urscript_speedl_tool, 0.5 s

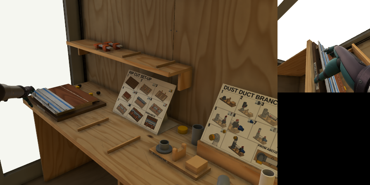R -724 720 1691, 15 84 51, -38 -43 82, 96, tips 15 -12 123, 21 106 124, 4 106 126, -13 107 121, -28 101 104. Base. Camera 811, 0 37 93, 100 1 0

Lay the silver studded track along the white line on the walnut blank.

speedl(in_tool([-0.018, -0.003, 0.020, 0.35, 0.38, -0.44]), a=5)
rq_move(0)
set_thumb([0.000, 0.000, 0.000])
set_index([0.000, 0.000, 0.000])
set_middle([0.000, 0.000, 0.000])
set_ring([0.000, 0.000, 0.000])
set_little([0.000, 0.000, 0.000])
set_base([0.000, 0.000, 0.000])
